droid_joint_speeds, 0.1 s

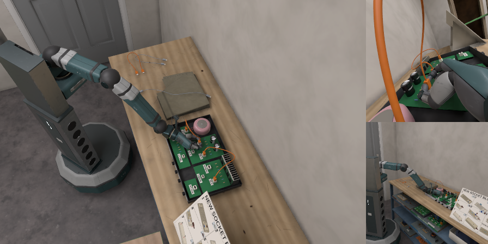R joints 84 83 57 -38 70, 182 -815 37, 64 -67 -37, -68 -72 13, 3, tips 21 34 105, 18 58 107, 6 46 62. Torso joints 650. Base. Camera -528 -1149 1410, 47 30 -83, 54 -84 0

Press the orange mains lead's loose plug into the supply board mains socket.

[-0.02, 0.02, -0.02, 0.00, 0.00, 1.00, 0.000, 0.000, 0.000, 0.000, 0.000, 0.000, 0.000, 0.000, 0.000, 0.000, 0.000, 0.000, 0.00]
